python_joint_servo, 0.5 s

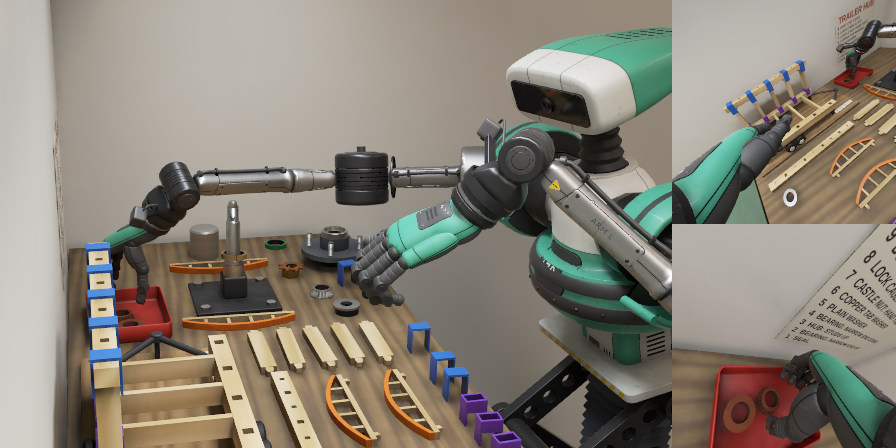R joints 96 25 -76 40 49 -70 54, 761 -317 915, 1 1 -100, 82 -58 1, 54, tips 15 12 125, 21 81 125, 4 82 126, -12 82 122, -28 84 109. L joints 83 73 -35 112 96 -88 29, 472 263 1114, -7 -26 -96, -97 25 0, 0, tips 64 -96 80, 23 -80 105, 5 -84 111, -13 -78 106, -31 -69 91. Torso joints 191. Base. Camera 872 1248 1541, -28 -91 -31, -96 29 2
right.servo_j([1.682, 0.445, -1.328, 0.706, 0.861, -1.227, 0.935])
right.gripper.move(0.054)
right.move_thumb(0.015, 0.012, 0.125)
right.move_index(0.021, 0.081, 0.125)
right.move_middle(0.004, 0.082, 0.126)
right.move_ring(-0.012, 0.082, 0.122)
right.move_little(-0.028, 0.084, 0.109)
left.servo_j([1.448, 1.269, -0.605, 1.948, 1.684, -1.533, 0.508])
left.gripper.move(0.000)
left.move_thumb(0.064, -0.096, 0.080)
left.move_index(0.023, -0.080, 0.105)
left.move_middle(0.005, -0.084, 0.111)
left.move_ring(-0.013, -0.078, 0.106)
left.move_little(-0.031, -0.069, 0.091)
torso.move(0.191)
base.move(0.000, 0.000, 0.000)

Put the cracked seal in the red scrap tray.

right.servo_j([1.713, 0.443, -1.313, 0.703, 0.864, -1.262, 0.913])
right.gripper.move(0.055)
right.move_thumb(0.015, 0.011, 0.125)
right.move_index(0.021, 0.083, 0.126)
right.move_middle(0.004, 0.079, 0.125)
left.move_middle(0.005, -0.085, 0.111)
